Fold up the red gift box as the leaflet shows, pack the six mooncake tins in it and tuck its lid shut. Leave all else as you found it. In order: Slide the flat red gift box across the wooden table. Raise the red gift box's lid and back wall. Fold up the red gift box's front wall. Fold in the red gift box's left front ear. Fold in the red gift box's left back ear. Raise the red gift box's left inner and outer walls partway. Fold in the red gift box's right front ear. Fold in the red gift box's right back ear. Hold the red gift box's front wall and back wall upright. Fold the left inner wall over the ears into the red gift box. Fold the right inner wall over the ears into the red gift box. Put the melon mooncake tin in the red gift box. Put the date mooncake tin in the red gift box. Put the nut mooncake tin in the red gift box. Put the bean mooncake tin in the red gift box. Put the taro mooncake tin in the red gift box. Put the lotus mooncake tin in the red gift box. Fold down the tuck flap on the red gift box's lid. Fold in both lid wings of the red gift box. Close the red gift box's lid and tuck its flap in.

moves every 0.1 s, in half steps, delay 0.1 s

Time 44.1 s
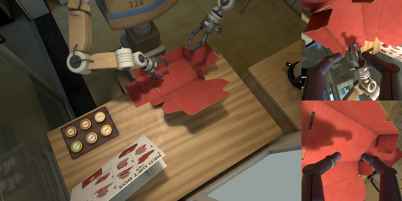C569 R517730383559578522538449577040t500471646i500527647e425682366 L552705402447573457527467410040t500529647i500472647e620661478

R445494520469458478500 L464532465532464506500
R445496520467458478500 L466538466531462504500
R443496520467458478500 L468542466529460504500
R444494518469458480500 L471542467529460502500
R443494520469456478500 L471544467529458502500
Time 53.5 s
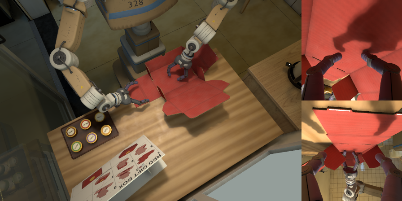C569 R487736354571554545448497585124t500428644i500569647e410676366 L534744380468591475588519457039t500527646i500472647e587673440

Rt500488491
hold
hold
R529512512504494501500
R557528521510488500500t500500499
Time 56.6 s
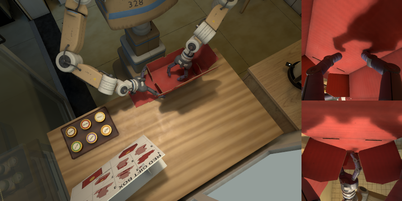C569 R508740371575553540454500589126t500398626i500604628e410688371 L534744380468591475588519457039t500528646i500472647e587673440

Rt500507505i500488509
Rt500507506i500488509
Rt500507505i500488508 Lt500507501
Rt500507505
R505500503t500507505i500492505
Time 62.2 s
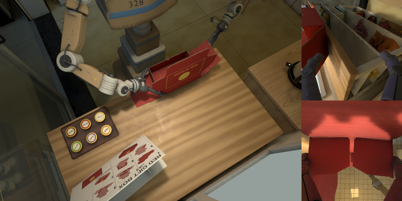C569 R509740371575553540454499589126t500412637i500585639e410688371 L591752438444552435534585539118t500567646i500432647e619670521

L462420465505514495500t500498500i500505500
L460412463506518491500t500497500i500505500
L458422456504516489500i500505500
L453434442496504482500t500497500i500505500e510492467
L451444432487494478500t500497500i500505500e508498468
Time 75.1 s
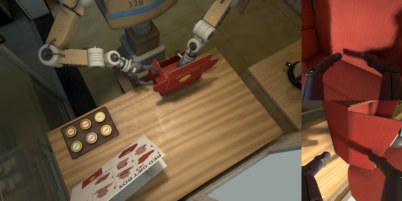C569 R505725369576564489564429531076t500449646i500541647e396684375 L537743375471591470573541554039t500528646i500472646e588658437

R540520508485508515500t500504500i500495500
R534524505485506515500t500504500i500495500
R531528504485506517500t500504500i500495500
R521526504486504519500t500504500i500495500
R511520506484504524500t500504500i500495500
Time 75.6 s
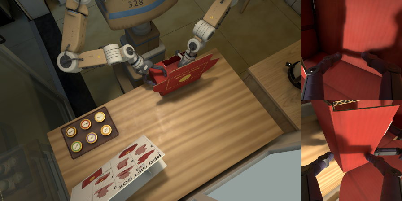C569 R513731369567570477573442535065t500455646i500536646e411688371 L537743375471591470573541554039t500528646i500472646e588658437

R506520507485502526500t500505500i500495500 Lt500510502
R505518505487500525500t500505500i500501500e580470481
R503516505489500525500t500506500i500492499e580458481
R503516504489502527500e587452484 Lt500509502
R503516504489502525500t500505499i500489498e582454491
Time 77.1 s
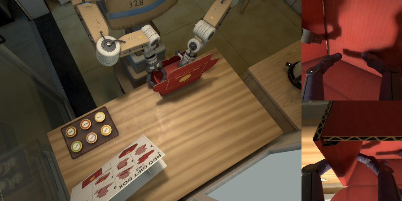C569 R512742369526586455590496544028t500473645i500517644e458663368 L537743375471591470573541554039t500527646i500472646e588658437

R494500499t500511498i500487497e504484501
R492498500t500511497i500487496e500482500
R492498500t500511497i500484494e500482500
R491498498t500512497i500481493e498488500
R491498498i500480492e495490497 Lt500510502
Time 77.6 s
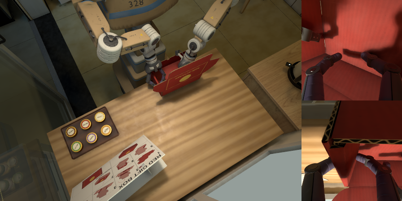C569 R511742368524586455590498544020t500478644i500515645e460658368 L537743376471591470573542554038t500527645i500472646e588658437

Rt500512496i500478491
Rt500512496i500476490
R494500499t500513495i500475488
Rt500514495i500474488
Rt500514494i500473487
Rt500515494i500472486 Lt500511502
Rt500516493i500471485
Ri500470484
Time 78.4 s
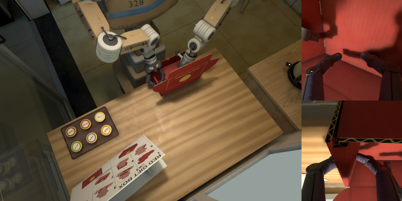C569 R510742368525586455590497544019t500480645i500515645e460657368 L537743376471591470573542554038t500527645i500472646e588658437

Rt500517493i500469484
Rt500518492i500468482
Rt500519492i500467482
Ri500466481
Rt500520491i500465480
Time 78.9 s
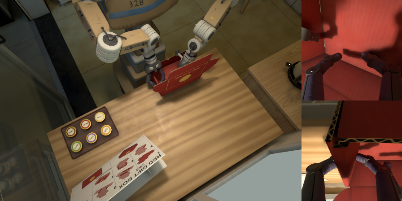C569 R510742368525586455590497544018t500480644i500514645e460657368 L537743376470591470573542554038t500527645i500472646e588658437

R494498499t500521491i500464479
R494496499 Lt500511503
R494494499t500522489i500463477e505486505
R496492501t500524488i500462476e507478503
R498490500t500525488e505480505
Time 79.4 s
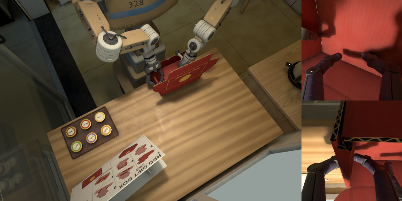C569 R509742367524586455590498544003t500484643i500504642e460655368 L537743376471591470573541554039t500527646i500472646e588658437

R498488502t500525488i500471481
Rt500526487i500470480
Rt500526486i500468478
Rt500527486i500466477
R500494502498500500500t500525487i500468479
R499500504487498497500t500519491i500475485e522498510
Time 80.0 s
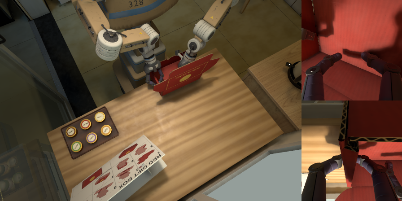C569 R509741367524586455590498544003t500485644i500504643e461653368 L537742376471591470573541554038t500527646i500472646e588657437

R497508507476496491500t500514494i500483491e544504526
R497512507471494488500t500508497i500492496e558506535 Lt500511502
R497516507471494488500t500505499i500496499e564518544
R497520505480496492500e550520537
R499520504491498496500t500505498e528516527
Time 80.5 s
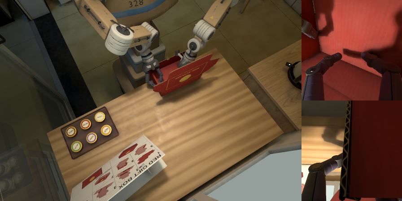C569 R509743368532573440588500547005t500484645i500505644e472654376 L537743375471591470573542554039t500527646i500472646e588658437

R499518504495500497500t500508497i500493498e520512518
R499518504495500497500t500507498i500494498e519516521
R499520504495500497500t500506498i500493497e517518515
R498518502i500494497e509524512
Rt500506498i500495498
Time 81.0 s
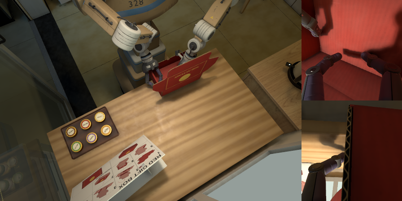C569 R509745368535570438587500549005t500483645i500504644e477655380 L537743375471591470573542554039t500527646i500472646e588658437

hold
Rt500508497i500492496 L501504504t500507501
R498512498498502498500t500518493i500480488 L501478504t500505501i500501500
R498508498502502502500t500528486i500467476 L501446504e506460501
R498504498502502502500t500530483i500464472 L498422502t500500501
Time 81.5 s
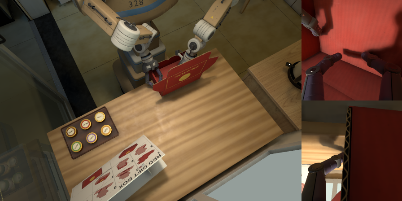C569 R509746368534572440587500548004t500483645i500504644e476654379 L538742376471591470573541554042t500531646i500472646e588657437

R500500500507500503500 L496416503t500497500
R500496500509500504500t500529484i500463472 L496416503t500496499
R498494498511500506500 L500416502500502500500t500497499
R485494489t500524488i500468478 L519432514492512500500
R473494477t500518492i500475485 L541450528484524499500
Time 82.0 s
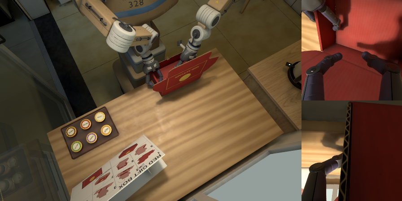C569 R509746367530578445588500548002t500485645i500504644e471650375 L538721376470591469573542554039t500528646i500473646e590643439

R467496470t500512495i500483491e441508461 L554462536478532501500
R466496466500502500500e430518459 L557462537478534501500
R464500467t500515494i500481489e429520464 L554464536478532501500
R463498467500502500500t500513495i500483491e433512471 L556462535478532501500
R464498467500502500500t500517493i500479488e432512475 L556464535478532501500
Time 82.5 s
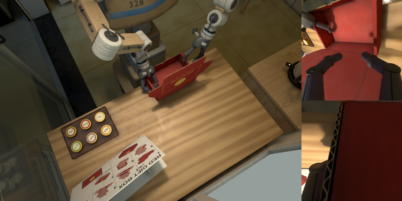C569 R501745358529579446588500547004t500484645i500504644e454652365 L552709384460583461584550521039t500528646i500473646e610640460

R467498468t500520491i500475485e430512478 L554464536478532501500
R464498467500504500500t500523489i500471481e435510481 L554464536478532501500
R464496467t500526486i500468477e439500484 L554464534478532501500
R478498480t500528484i500465473 L533476522486520501500
R491498494t500529483i500463471 L512490510
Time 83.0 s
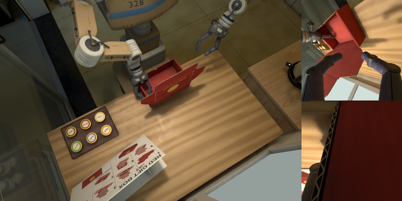C569 R493745350528579445589500545003t500484645i500504644e440654362 L565700392449575458585551489039t500528646i500473646e618640475

L500498502500502500500
Rt500524487i500468477
Rt500519492i500475485
R498496502t500512495i500483491
hold
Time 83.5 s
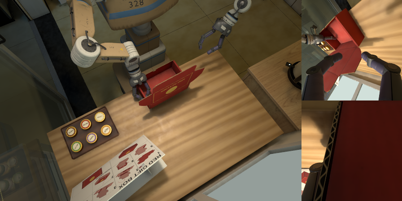C569 R492745349528579445589500545003t500484645i500504644e439654361 L567699393448574458585551485039t500528646i500473646e619640477

hold
R496498501
hold
hold
hold
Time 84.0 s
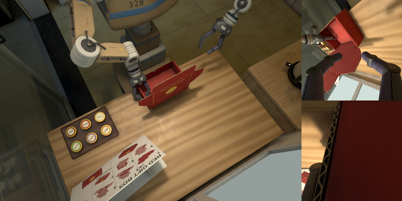C569 R491745349528579445589500545004t500484645i500504644e438654361 L567699393448574458585551485039t500528646i500473646e619640477

R498496502 B500496500
B502485500
B505470500
B506457501
B507451501
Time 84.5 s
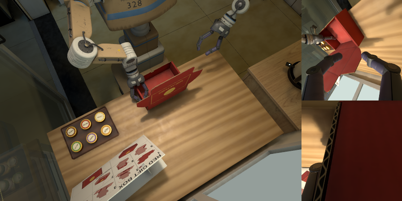C569 R487745346527579445589501545004t500484645i500504644e433653357 L563699390447574458584551485039t500528646i500473646e614640473

L494496501 B507456501
B505466501
B502483501
Rt500515494i500481490
Rt500514494i500483491
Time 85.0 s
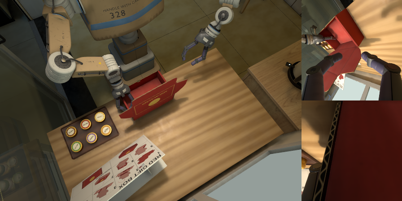C569 R471745333528579445589500546004t500484645i500504644e419653346 L546699378448574458585551485039t500528646i500473646e598640463

hold
hold
hold
hold
hold
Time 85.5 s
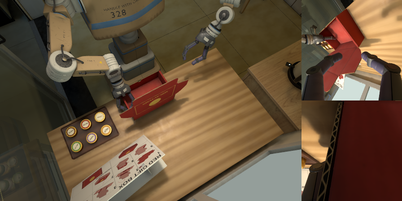C569 R471745334528579445589500546004t500484645i500504644e418653346 L547699378448574458585551485039t500528646i500473646e598640462

Rt500512495i500485492
Rt500505498i500494497
Rt500499500i500501500
Rt500497500i500503500
Rt500496500i500504500
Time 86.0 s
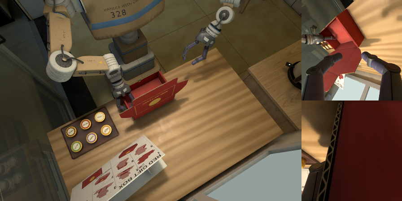C569 R471745334528579445589500546007t500482646i500505645e418653346 L547699378448574458585551485039t500528646i500473646e598640462

Rt500486500i500521501
Rt500474500i500534501
Rt500478500i500532501
Rt500488500i500521501
hold
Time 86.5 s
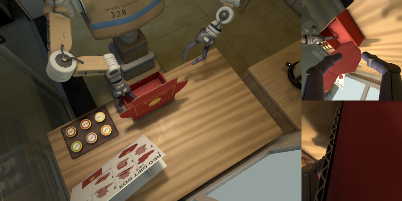C569 R471745334528579445589500546056t500460646i500533646e418653346 L547699378448574458585551485039t500528646i500473646e598640462

hold
R498484502
R498464502502498500500
R496432501509492504500
R492406500517484511500
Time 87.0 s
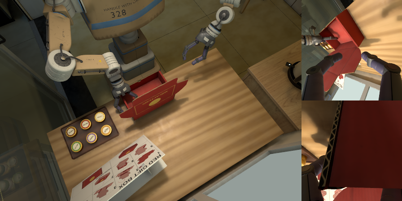C569 R471742334528579446589500546068t500457646i500542647e417651346 L547699378448574458585551485039t500528646i500473646e598640462

R480398490521484512500
R462412475520490510500e421432514
R435450454516502507500
R413490434509514502500
R403526424504520497500
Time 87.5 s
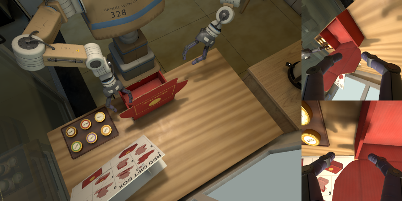C569 R463722329525589461585499553068t500457646i500542647e398634348 L547699379448574458585551485039t500528646i500473646e598640462

R401546425499522494500
R401544425497524495500e426542517
R399532425497524496500e431542522
R398516423499524496500e438536525
R398504423499524496500e452518524
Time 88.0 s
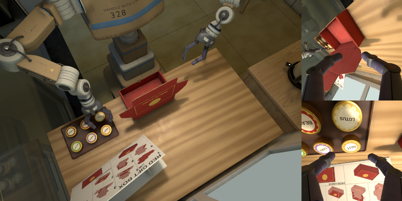C569 R437731308521588458593495535068t500457646i500542647e376645353 L547699378448574458585551485039t500528646i500473646e598640463

R396496420499524496500
R397496419499524496500
R411510433501520496500
R430528449500516498500
R459524468498510500500
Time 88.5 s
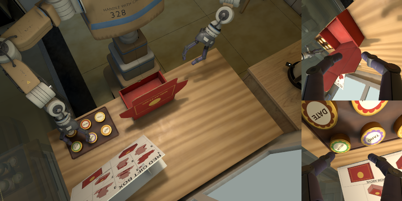C569 R409734286515588455599490514068t500457646i500542647e367650357 L547699378448574458585551485039t500528646i500473646e598640462

R485508489498504500500
hold
hold
hold
R503496504
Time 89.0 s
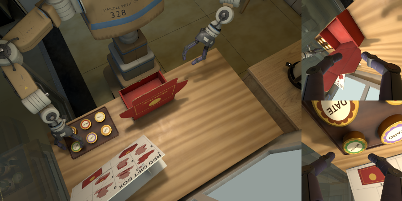C569 R405737283513588454599491511068t500457646i500542647e367651357 L547699378448574458585551485039t500528646i500473646e598640462

hold
R507496505
hold
hold
hold
R506524511t500511500i500489500
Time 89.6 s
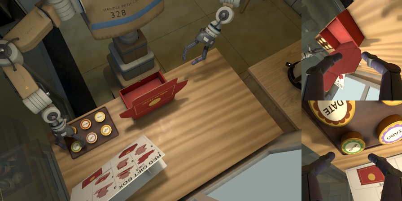C569 R406737284514588454599491511068t500457646i500542647e367651357 L547699378448574458585551485039t500528646i500473646e598640462

R512550518t500512500i500488500
R509538514t500512500i500488500
R504512507t500501499i500497499
Rt500504499i500492498
R500492502t500509498i500486497
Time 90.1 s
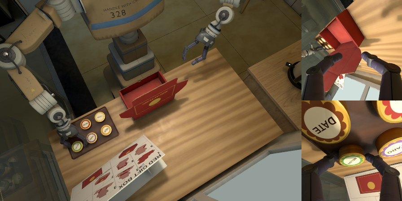C569 R408744286513588454599491511052t500466646i500534647e368654356 L547699378448574458585551485039t500528646i500473646e598640462

R500462502t500511498i500485497
R508434509500498500500t500513497i500483496e493470506 Le499502496
R538440535500488500500e496470503
R570460563500478500500
R592480581500470500500t500512498
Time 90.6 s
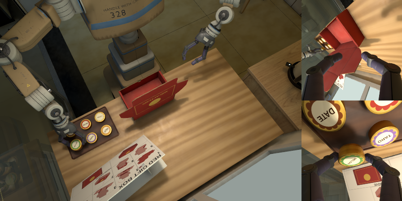C569 R411735288515588454598491515050t500467646i500533646e366650357 L547699378448574458585551485039t500528646i500473646e598640462

R597490586500468500500
R600490588502468500500
R600484588502468500500e540482477
R599470586502468500500
R597454584504468501500
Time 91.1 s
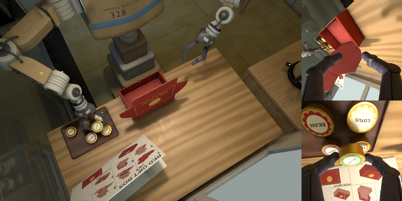C569 R436731310527588460591491541050t500467646i500533646e370647355 L547699378448574458585551485039t500528646i500473646e598640462

R595448583507468503500
R592452581509470504500
R597466582509470504500e587466478
R603480583509470504500e602470481
R608490580504470501500e607480486
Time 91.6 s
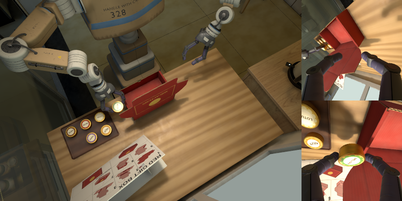C569 R462721331534590474576490564050t500467646i500533646e388638349 L547699378448574458585551485039t500528646i500473646e598640462

R611494573500470498500e607492492
R615496570497470495500e606500499
R613496564494472493500e599506504
R617496551494472491500e596508511
R617498533494470491500
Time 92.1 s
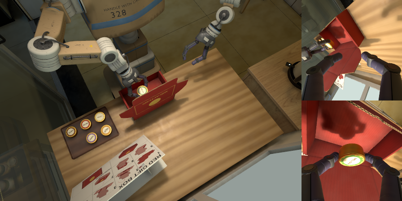C569 R492720350540590483556490582050t500467646i500533646e416636348 L547699378448574458585551485039t500528646i500473646e598640462

R595518503497474495500
R565534478497480496500
R532528477
hold
R495498497500500498500
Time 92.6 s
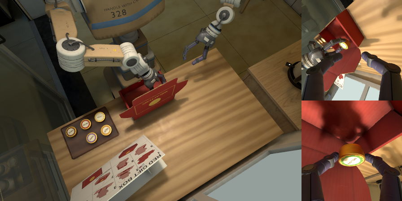C569 R514725352546588489539491592050t500467646i500533646e432642350 L547700378448574458585551485039t500528646i500473646e598640462

hold
hold
hold
hold
R494498499
R491498498
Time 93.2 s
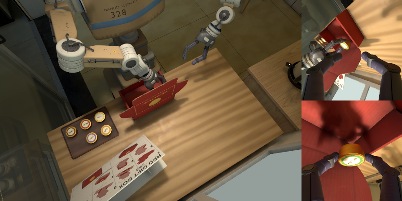C569 R514725351547588489538491592050t500467646i500533646e431642350 L547699379448574458585551485039t500528646i500473646e598640463

hold
hold
hold
R496528501
R496558501
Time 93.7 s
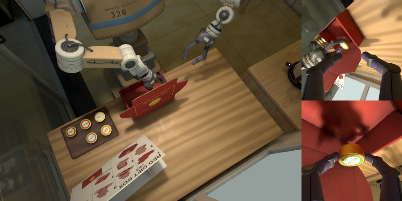C569 R513726351547588489538491592050t500467646i500533646e431644350 L547699379448574458585551485039t500528646i500473646e598640462

R496572501
R498568500
R496554503e509536502
R496534501
R496514503
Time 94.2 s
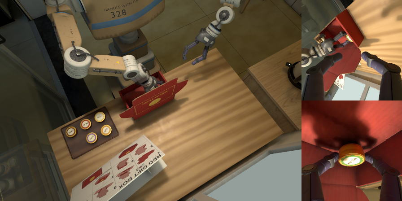C569 R513742351547588489539491592050t500467646i500533646e433653350 L547699378448574458585551485039t500528646i500473646e598640462

hold
R496498501
hold
Rt500509498i500487498
R498496500t500503500i500496500
R498490500t500499500i500501500
R498464500t500497500i500503500
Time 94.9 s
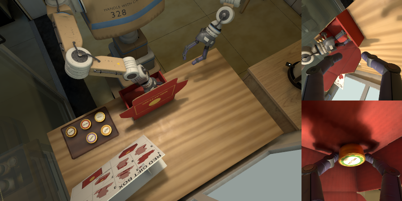C569 R513744351547588489539491592052t500466646i500534647e433654350 L547699379448574458585551485039t500528646i500473646e598640462

R498434500t500495500i500505500
R496408503t500491500i500508500
R493398506t500493500i500506500e491430504
R470416523499494504500t500496500e478434503
R440448535498488509500
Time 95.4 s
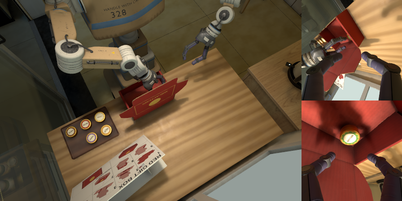C569 R511723352546588489537492592067t500457646i500541647e429640350 L547699379448574458585551485039t500528646i500473646e598640463

R409472506496486509500
R389490466496486509500
R376498446498486509500
R376500442498486509500e387498497
R378498442496486509500e391498506
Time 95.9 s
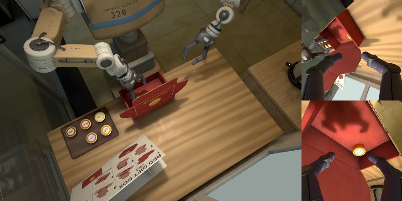C569 R483720345541591491526498597068t500457646i500542647e404636347 L547699378448574458585551485039t500528646i500473646e598640462

R378498442496486509500e401500514
R380504443496486509500
R382510441496486509500
R384526444496486511500
R389540445496486511500
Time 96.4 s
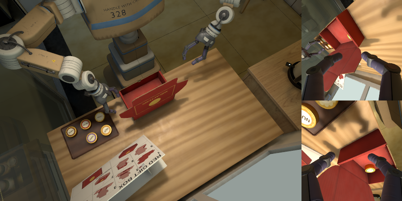C569 R454722331536593493514502599068t500457646i500542647e382637351 L547699378448574458585551485039t500528646i500473646e598640463

R389546445494484509500
R389542445494484509500
R382526445494484511500e464526516
R380508443494484511500
R384496442494484509500
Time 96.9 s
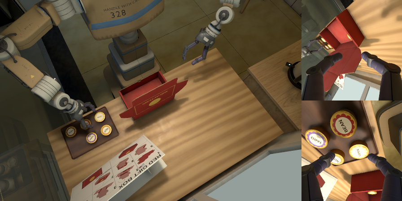C569 R421732315528596494498507600068t500457646i500542647e367645358 L547699378448574458585551485039t500528646i500473646e598640462

R388496443494484509500e492508502
R405512454494488509500
R425528464496490509500
R459522480495494507500
hold
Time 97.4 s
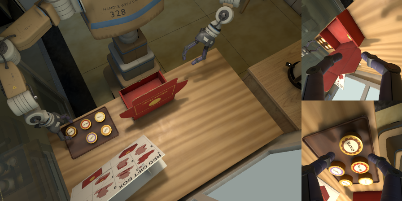C569 R398737303523597493487510599068t500457646i500542647e367648357 L547699378448574458585551485039t500528646i500473646e598640462

R500496502
hold
R500496502500500500500
hold
R500512502t500512500i500488500
